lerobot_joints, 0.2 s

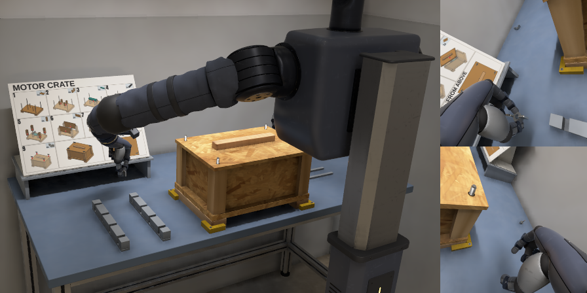R joints 51 51 -59 81 83 -52 -26, 603 -277 163, 0 0 -100, 71 70 0, 26, tips 15 18 124, 15 75 125, 6 44 74, -10 40 66, -21 39 59. L joints 57 50 -76 61 106 -42 -51, 618 342 94, 0 1 -100, -70 71 0, 5, tips 15 -32 125, 16 -59 126, 6 -44 68, -10 -40 59, -21 -40 54. Torso joints 776. Base. Camera -809 801 737, 81 -47 -35, -48 -87 4
{"right_j1.pos": 51.4, "right_j2.pos": 50.9, "right_j3.pos": -58.6, "right_j4.pos": 80.7, "right_j5.pos": 82.7, "right_j6.pos": -51.7, "right_j7.pos": -26.2, "right_grip.pos": 27, "right_thumb_x.pos": 15.2, "right_thumb_y.pos": 18.3, "right_thumb_z.pos": 124.1, "right_index_x.pos": 15.4, "right_index_y.pos": 74.8, "right_index_z.pos": 125.2, "right_middle_x.pos": 5.7, "right_middle_y.pos": 43.9, "right_middle_z.pos": 74.2, "right_ring_x.pos": -9.8, "right_ring_y.pos": 40.3, "right_ring_z.pos": 66.1, "right_little_x.pos": -21.0, "right_little_y.pos": 39.4, "right_little_z.pos": 59.2, "left_j1.pos": 57.3, "left_j2.pos": 49.6, "left_j3.pos": -75.7, "left_j4.pos": 61.3, "left_j5.pos": 106.4, "left_j6.pos": -42.3, "left_j7.pos": -51.4, "left_grip.pos": 5, "left_thumb_x.pos": 15.4, "left_thumb_y.pos": -31.9, "left_thumb_z.pos": 124.6, "left_index_x.pos": 15.7, "left_index_y.pos": -58.8, "left_index_z.pos": 125.8, "left_middle_x.pos": 6.1, "left_middle_y.pos": -44.1, "left_middle_z.pos": 67.7, "left_ring_x.pos": -9.5, "left_ring_y.pos": -39.8, "left_ring_z.pos": 59.4, "left_little_x.pos": -21.0, "left_little_y.pos": -39.8, "left_little_z.pos": 54.1, "t1.pos": 776.3, "forward.pos": 0.0, "left.pos": 0.0, "turn_left.pos": 0.0}

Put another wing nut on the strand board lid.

{"right_j1.pos": 51.4, "right_j2.pos": 51.0, "right_j3.pos": -58.6, "right_j4.pos": 80.9, "right_j5.pos": 82.6, "right_j6.pos": -51.8, "right_j7.pos": -26.1, "right_grip.pos": 27, "right_thumb_x.pos": 14.8, "right_thumb_y.pos": 19.3, "right_thumb_z.pos": 124.0, "right_index_x.pos": 15.8, "right_index_y.pos": 74.6, "right_index_z.pos": 125.4, "right_middle_x.pos": 5.7, "right_middle_y.pos": 43.9, "right_middle_z.pos": 74.3, "right_ring_x.pos": -9.9, "right_ring_y.pos": 40.3, "right_ring_z.pos": 66.2, "right_little_x.pos": -21.6, "right_little_y.pos": 39.4, "right_little_z.pos": 58.7, "left_j1.pos": 58.9, "left_j2.pos": 55.6, "left_j3.pos": -75.7, "left_j4.pos": 73.5, "left_j5.pos": 104.3, "left_j6.pos": -44.8, "left_j7.pos": -47.6, "left_grip.pos": 0, "left_thumb_x.pos": 16.3, "left_thumb_y.pos": -44.1, "left_thumb_z.pos": 121.3, "left_index_x.pos": 17.7, "left_index_y.pos": -45.8, "left_index_z.pos": 121.8, "left_middle_x.pos": 6.1, "left_middle_y.pos": -44.1, "left_middle_z.pos": 65.4, "left_ring_x.pos": -9.5, "left_ring_y.pos": -40.9, "left_ring_z.pos": 57.0, "left_little_x.pos": -21.0, "left_little_y.pos": -40.7, "left_little_z.pos": 52.6, "t1.pos": 776.3, "forward.pos": 0.0, "left.pos": 0.0, "turn_left.pos": 0.0}
